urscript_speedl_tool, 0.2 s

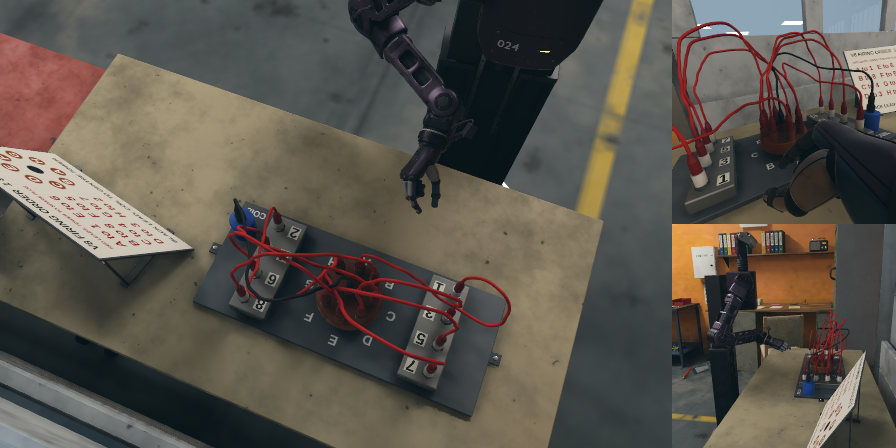R 176 1060 524, 24 63 -74, -89 -16 -42, 14, tips 13 21 105, 13 58 106, 6 37 62, -9 34 55, -18 33 50. Base. Camera 1178, 0 91 41, 100 1 0

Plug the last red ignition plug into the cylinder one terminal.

halt
